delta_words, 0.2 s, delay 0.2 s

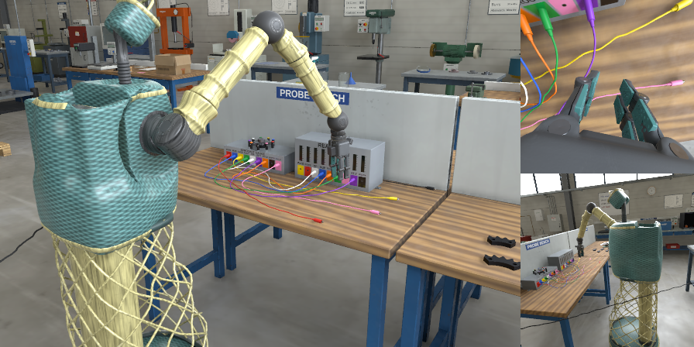R 326 654 1920, 8 100 4, 44 0 -90, 38. Base. Camera 774, -1 32 95, 100 2 0

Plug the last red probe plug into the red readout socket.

R left 36 up 2 near 56 cw 18 open 18 B500500500
